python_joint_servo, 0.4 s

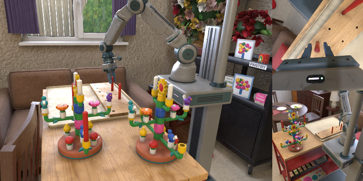R joints 17 44 -26 106 25 49 -15, 425 -266 95, -16 15 -98, 67 74 1, 40. Torso joints 590. Base. Camera 741 1062 493, -33 -89 -32, -94 33 4
arm.servo_j([0.297, 0.760, -0.452, 1.853, 0.434, 0.858, -0.270])
arm.gripper.move(0.040)
torso.move(0.590)
base.move(0.000, 0.000, 0.000)

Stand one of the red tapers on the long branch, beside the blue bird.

arm.servo_j([0.308, 0.783, -0.438, 1.855, 0.446, 0.830, -0.280])
